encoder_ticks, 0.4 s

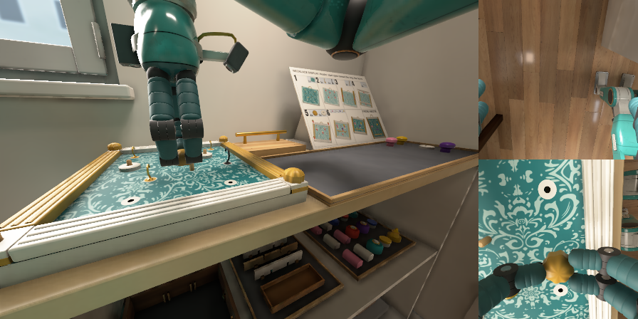R joints 110 48 -64 123 -86 98 103, 380 -45 863, 0 -1 -100, -100 5 0, 17, tips 0 -19 129, 12 16 130, -12 16 131. L joints 97 124 -53 131 -65 94 -52, 330 396 955, -2 8 -100, 2 -100 -8, 126, tips 0 75 145, 12 -74 147, -12 -74 147. Torso joints 356. Base. Head -23 17. Camera 178 -36 922, 88 -37 -30, -39 -92 0
3304,2597,1325,3452,1073,3162,3217,17,0,-19,129,12,16,130,-12,16,131,3156,3455,1447,3537,1311,3113,1457,126,0,75,145,12,-74,147,-12,-74,147,356,0,0,2048,1788,2243

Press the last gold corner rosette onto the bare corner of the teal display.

3365,2406,1291,3342,1053,3159,3404,3,0,-8,124,12,7,125,-12,7,126,3156,3456,1447,3538,1311,3113,1457,126,0,75,146,12,-74,147,-12,-74,147,356,0,0,2048,1790,2243
